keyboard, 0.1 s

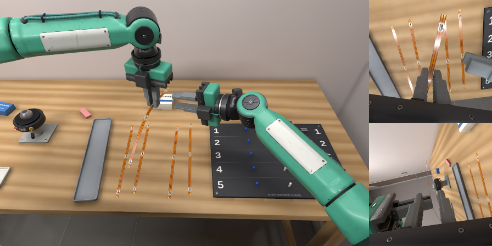R -28 445 542, -89 18 42, 16 98 -8, 24. L -97 439 534, 0 100 0, 93 0 -37, 9. Camera 610, -2 70 71, 100 2 0

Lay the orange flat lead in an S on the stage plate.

R> a3 w2 j1 L> e1 x2
